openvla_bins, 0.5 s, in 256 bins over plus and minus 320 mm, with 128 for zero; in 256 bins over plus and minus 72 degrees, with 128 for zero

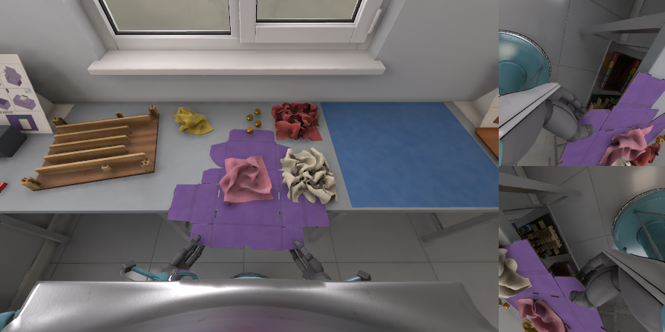R 143 242 613, -47 -74 49, 0 56 83, 20, tips 15 29 124, 21 65 125, 4 63 125. L -159 232 620, 53 -70 48, 1 -56 -83, 18, tips 15 -30 124, 21 -64 125, 4 -63 125. Base. Head 0 56. Camera 1426, 0 -56 -83

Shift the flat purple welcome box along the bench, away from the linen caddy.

128 128 128 128 128 128 14 128 130 128 128 126 128 128 125 128 128 128 128 128 128 128 8 128 126 128 128 130 128 128 131 128 128 128 128 128 128
